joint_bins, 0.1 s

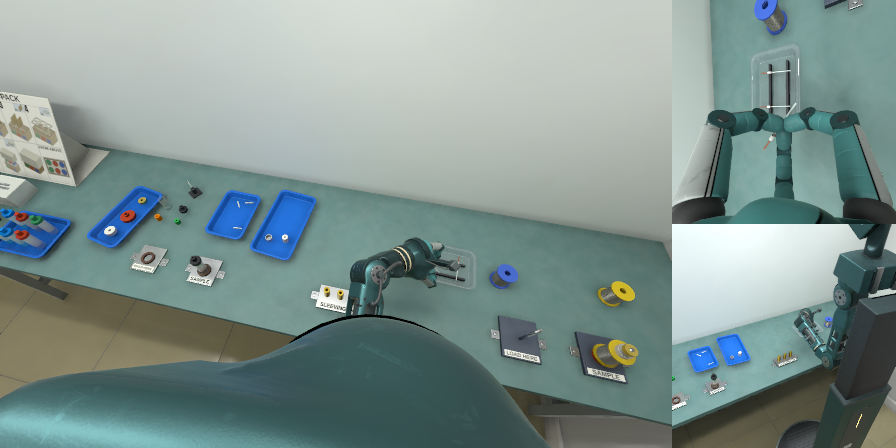R joints -9 -5 112 -61 -55 -133, 481 -99 129, 39 -48 -78, -71 38 -59, 0, tips 0 -9 136, 7 4 137, -7 4 137. Torso joints 735. Base. Camera 96 24 817, 52 19 -84, 34 -94 0

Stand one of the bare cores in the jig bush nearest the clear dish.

121 123 130 121 132 124 0 128 128 128 128 128 128 128 128 128 128 128 128 128
